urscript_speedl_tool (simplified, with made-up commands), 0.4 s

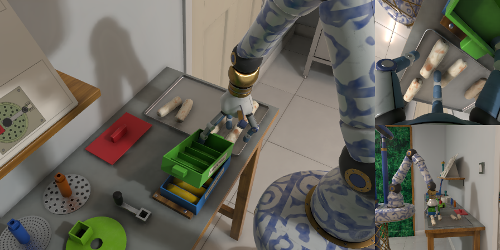R 117 719 670, -8 100 -3, -88 -6 47, 99, tips 0 -48 146, 90 51 133, -18 11 145. Base. Camera 754, -1 72 70, 100 1 0

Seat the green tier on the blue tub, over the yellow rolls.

speedl(in_tool([0.000, 0.000, 0.000, 0.00, 0.00, 0.00]), a=5)
rq_move(104)
set_thumb([0.000, 0.000, 0.000])
set_index([0.000, 0.000, 0.000])
set_middle([0.000, 0.000, 0.000])
set_base([0.000, 0.000, 0.000])
